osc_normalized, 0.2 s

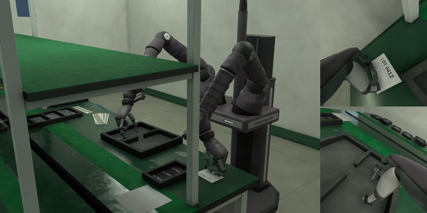R 664 -153 29, -10 24 -96, 96 26 -4, 53, tips 15 -6 140, 15 90 141, 6 35 80, -9 33 70, -22 32 63. L 619 410 -2, -1 0 -100, -1 -100 0, 5, tips 16 -27 121, 17 -55 122, 7 -38 66, -9 -37 57, -23 -35 52. Camera 1544 1262 671, -58 -76 -29, -79 61 -2

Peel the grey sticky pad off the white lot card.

[0.021, 0.010, 0.044, -0.019, -0.015, 0.106, 0.35, 0.000, 0.057, -0.056, 0.006, -0.061, -0.076, 0.000, 0.000, 0.000, 0.000, 0.000, 0.000, 0.000, 0.000, 0.000, -0.002, -0.005, -0.003, -0.078, 0.002, -0.002, 0.99, 0.001, -0.006, 0.000, 0.000, 0.000, 0.000, 0.000, 0.000, 0.000, 0.000, 0.000, 0.000, 0.000, 0.000, 0.000]
